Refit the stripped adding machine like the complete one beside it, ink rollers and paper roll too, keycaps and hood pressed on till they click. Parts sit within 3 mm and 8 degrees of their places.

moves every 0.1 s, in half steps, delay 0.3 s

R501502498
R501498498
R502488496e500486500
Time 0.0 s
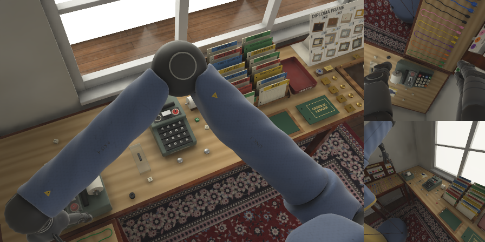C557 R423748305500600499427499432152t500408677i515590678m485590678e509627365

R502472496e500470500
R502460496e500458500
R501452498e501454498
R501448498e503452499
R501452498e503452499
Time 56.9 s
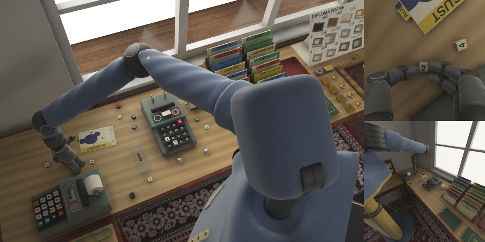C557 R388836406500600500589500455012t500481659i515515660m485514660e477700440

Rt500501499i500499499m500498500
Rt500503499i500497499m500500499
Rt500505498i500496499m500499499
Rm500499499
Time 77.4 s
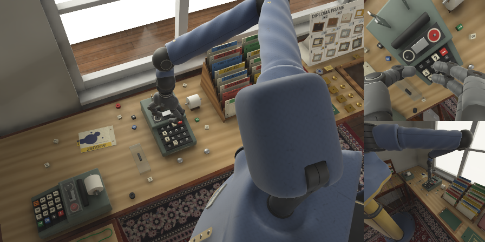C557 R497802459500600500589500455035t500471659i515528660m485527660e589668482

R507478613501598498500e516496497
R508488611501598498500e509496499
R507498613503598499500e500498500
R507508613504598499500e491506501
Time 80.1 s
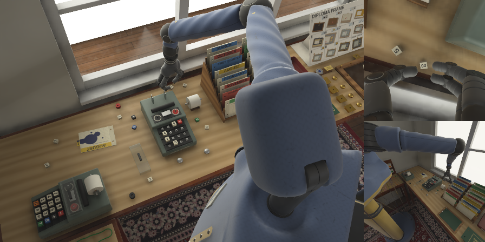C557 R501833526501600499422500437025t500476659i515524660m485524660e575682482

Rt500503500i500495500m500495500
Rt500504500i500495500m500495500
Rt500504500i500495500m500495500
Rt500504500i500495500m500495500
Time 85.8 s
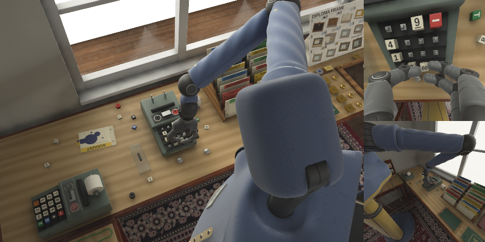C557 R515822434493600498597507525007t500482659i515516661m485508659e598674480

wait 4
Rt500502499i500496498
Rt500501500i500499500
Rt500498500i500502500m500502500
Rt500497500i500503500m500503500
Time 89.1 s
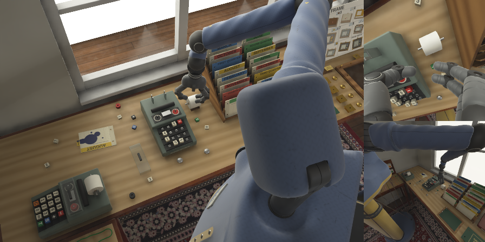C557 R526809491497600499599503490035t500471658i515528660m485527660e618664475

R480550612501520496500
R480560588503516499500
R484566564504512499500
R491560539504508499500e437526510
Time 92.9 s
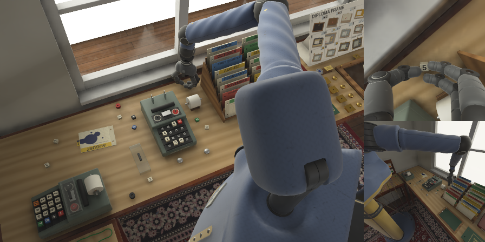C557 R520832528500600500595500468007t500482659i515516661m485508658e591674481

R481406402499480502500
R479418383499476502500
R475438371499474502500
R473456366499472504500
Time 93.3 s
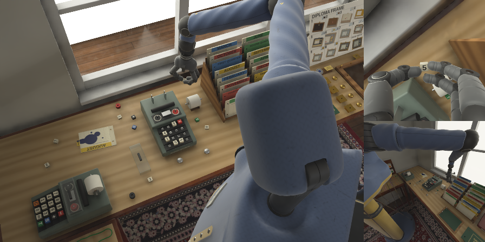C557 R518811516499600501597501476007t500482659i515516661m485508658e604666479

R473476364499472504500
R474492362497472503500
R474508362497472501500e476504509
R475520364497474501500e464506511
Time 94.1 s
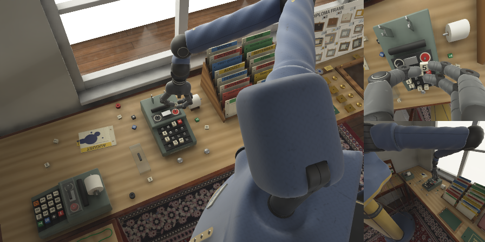C557 R506801461495600500599505514007t500482659i515516661m485508658e603666480

R495548465497492501500
R498538482
R501520492
R501506496
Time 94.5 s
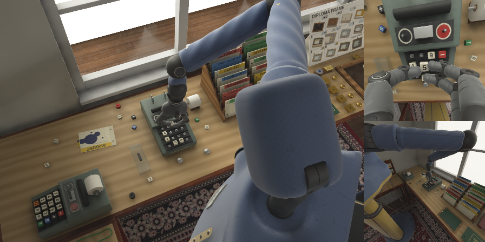C557 R503811445494600499596506526007t500482659i515516661m485508658e594671481

hold
hold
hold
hold
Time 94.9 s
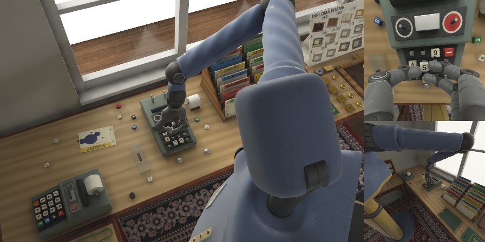C557 R503815444493600498596507527007t500482659i515516661m485508658e593672481

hold
R501502498
R499504497
R499508496
R499510496
R501512498t500503498i500493496
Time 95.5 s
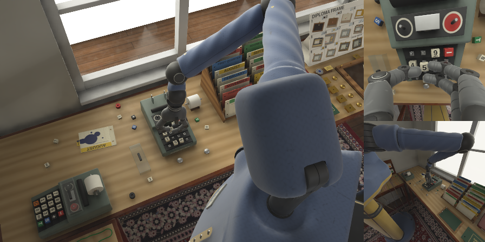C557 R503815444493600498596507527007t500482659i515516661m485508658e593672481

R501512498
R501510496
R501508496
R499506497
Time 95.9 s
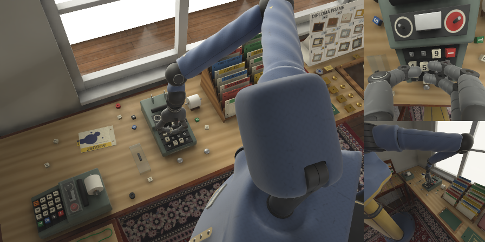C557 R503818444493600498596507527007t500482659i515516661m485508658e592673481

hold
hold
R501500498
hold
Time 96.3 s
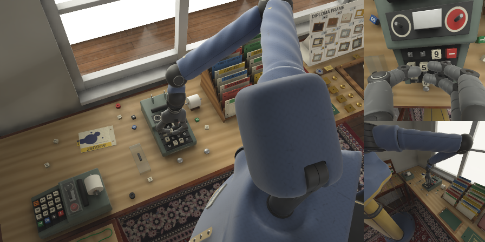C557 R503819444493600498596507527008t500482659i515515660m485508658e591674481

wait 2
Rt500502499i500497499
Rt500499500i500499500
Rt500498500i500502500m500502500
Rt500497500i500503500m500503500
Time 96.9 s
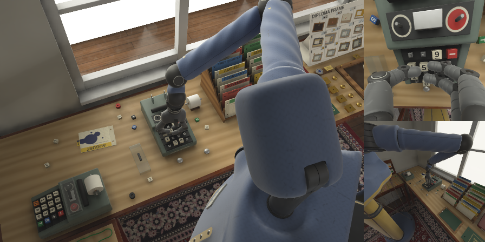C557 R503819444493600498596507527008t500482659i515515660m485508658e591674481

Rt500494500i500508500m500512501
Rt500489500i500512500m500518501
Rt500492500i500509500m500515501
hold
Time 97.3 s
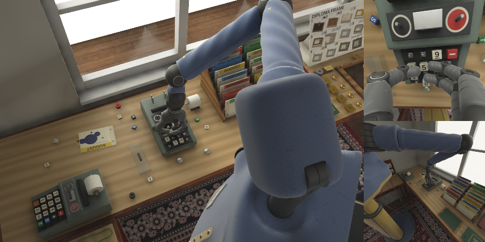C557 R503819444493600498596507527012t500479659i515517660m485510658e591674481

hold
hold
Rm500501500
Rt500501499
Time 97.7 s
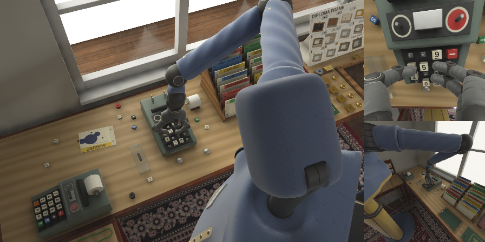C557 R503819444493600498596507527035t500470659i515527661m485527660e591674481

R501494496
R501484498
R506470502
R512456508500502500500
R524446523500506500500
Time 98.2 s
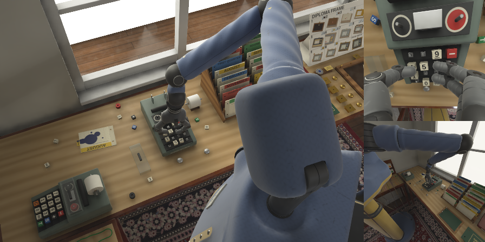C557 R503818444493600498596507527034t500471658i515527661m485528660e592673481

R535438540501510498500
R549434559501514498500
R565434575501516498500
R574432587501520498500
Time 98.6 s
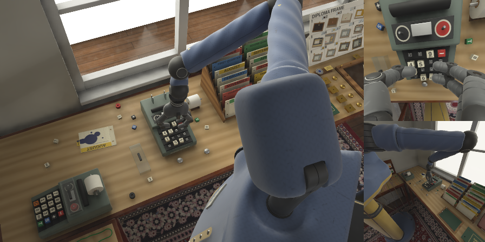C557 R508805450493600498597507522034t500471658i515527661m485528660e602668480

R576432592501522496500
R577432595501522496500
R577430595501520496500
R579430595501520496500
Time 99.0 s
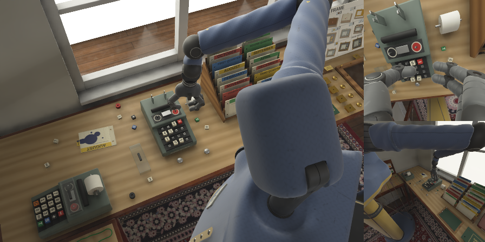C557 R522792467494600499599506509034t500471658i515527661m485528660e624661473

R580430593501522496500
R579430595501522496500
R577430595501522496500
R577432595501522496500
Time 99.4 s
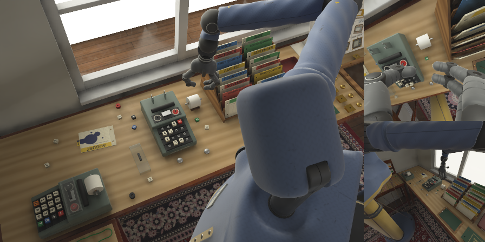C557 R541775490496600500600505491034t500471658i515528661m485528660e641655464

R577432595501522496500
R574438587501520498500e525528483
R564450573501516498500
R560452572501516498500
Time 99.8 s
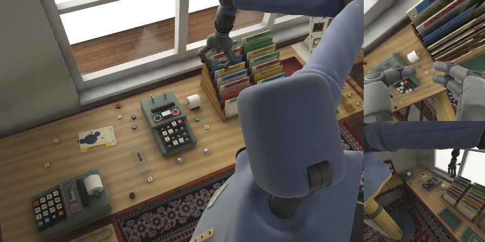C557 R557760510497600501597503476034t500471658i515528661m485528660e650652458

R559454569499516496500e497482501
R553460561499516496500e492458506
R554460563501516496500e490454505
R554460563501514496500e490458505
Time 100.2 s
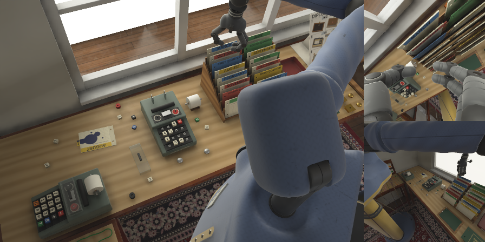C557 R568752523497600500594503466034t500471658i515528661m485528660e653654456

R553464561501514496500e479462512
R551464560501514498500e479464512
R547468554501512498500e480466510
R542468549503512499500e476472513
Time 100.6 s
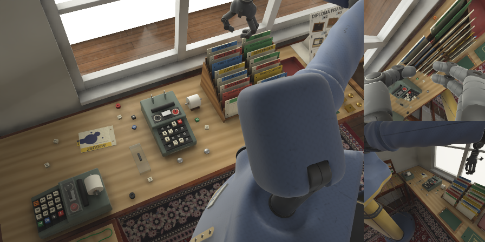C557 R580743537499600500590501456034t500471658i515528661m485528660e652644457

R531474532503508499500e479478512
R517482517503504499500e484486509
R509490505
hold
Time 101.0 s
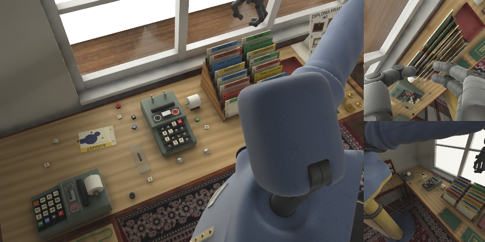C557 R588737548500600500586500449034t500471658i515528661m485528660e648638458

R501500496500502500500
hold
R499500496500500500500
hold
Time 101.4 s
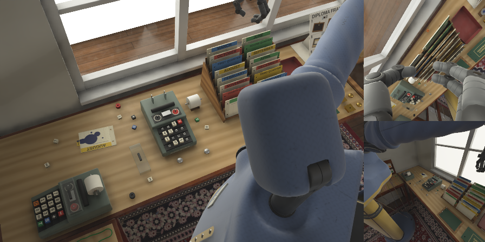C557 R589736549500600500585500448034t500471658i515528661m485528660e648636458

hold
hold
hold
hold
hold
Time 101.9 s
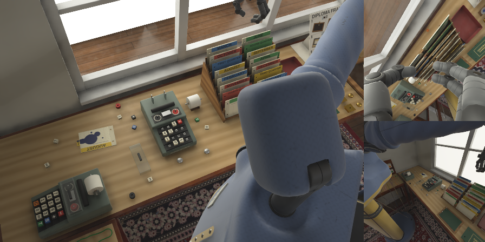C557 R589736549500600500585500448035t500471658i515528661m485528660e648637458

hold
Rt500498503i500503502m500502503
Rt500485514i500516512m500516513
Rt500465520i500538519m500538520
Rt500447514i500547515m500547515
Rt500460505i500540505m500539505
Rt500473497m500521499
Rt500489498i500514498m500513498
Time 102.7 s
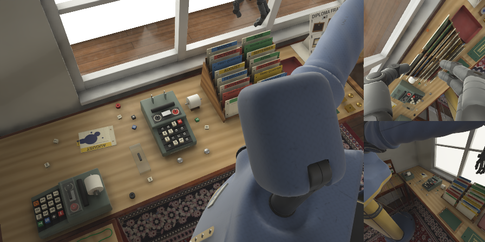C557 R589736549500600500585500448107t500435679i515564680m485565680e648637458

hold
Ri500504499
R499502496t500509500i500490500m500491500
R496504492500502500500t500512500i500488500m500488500e489496507
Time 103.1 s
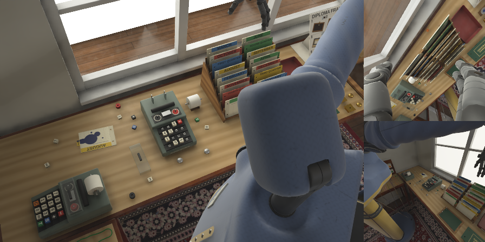C557 R589736549500600500585500448152t500408677i515591678m485590678e648637458

R487510483500504500500t500510499i500489499m500490499e490490505
R474516472500508500500t500508499i500490499m500491499e490484503
R459524458502512501500t500506499i500489499m500490499e490480503
R446530447502516501500t500506500i500488500m500489500e492492504
R439536438500520500500t500507500i500487500m500488500e491506507
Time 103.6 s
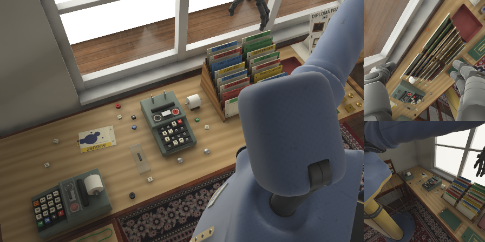C557 R587737547500600500584500446134t500421677i515577678m485577678e647634458

R430540433499522502500t500508500i500488500m500488500e487520512
R427544430499522502500t500508500i500494500m500495500
R426550428499522502500t500508500i500496500m500495500
R426556428500522500500t500509500m500496500
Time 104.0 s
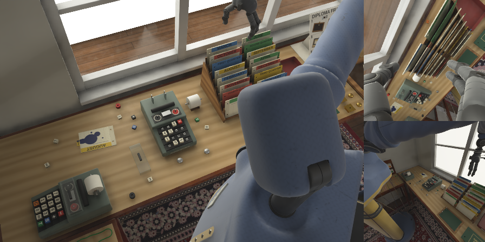C557 R573745534501600500575500434107t500431677i515560678m485561678e646633459

R426562428500522500500t500498500m500498500
R425570429499522502500t500501500i500495500m500496500
R425578429499522502500t500504500i500499500m500499500
R428586428499522502500t500502500
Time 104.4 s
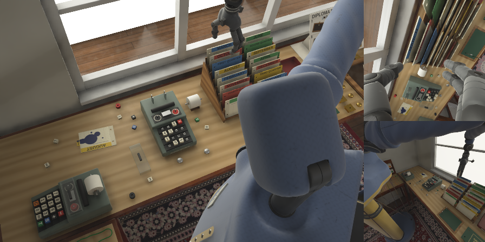C557 R559755522501600501565500424095t500439677i515556678m485556678e642639463

R429594431499522502500t500504500i500499500m500498500
R437602438500520500500t500502500i500501500m500501500
R446608447500516500500i500499500m500499500
R459608458499512502500t500501500i500501500m500501500
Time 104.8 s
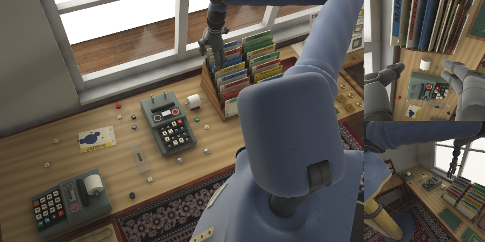C557 R541775506500600500550500413092t500440677i515554678m485555678e633648469

R476604472501508503500t500501500
R489596483
R496582492
R501564496500500500500
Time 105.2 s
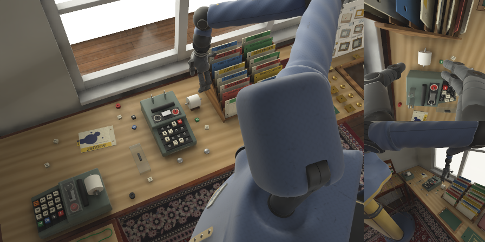C557 R531798497501600500541499409090t500442677i515555678m485555678e623661474

R501544496
R501524498
R501510498
hold
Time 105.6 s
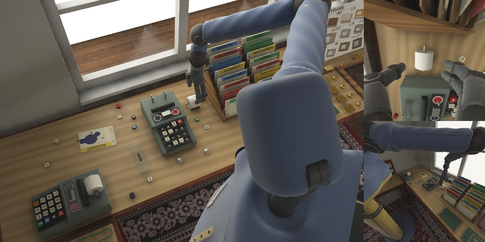C557 R531813497501600500541499409090t500443677i515555678m485555678e618668475

hold
hold
hold
hold
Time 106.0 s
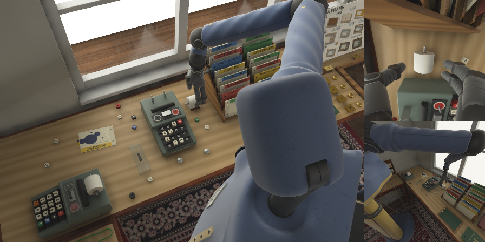C557 R531814497500600500541500409090t500443677i515555678m485555678e618668475

hold
R501506498t500505500i500495500m500495500
R501514498
R501524498t500505500i500495500m500495500
R501532498t500505500i500495500m500495500
R503536499t500505500i500495500m500495500
R503536499t500505500i500495500m500495500
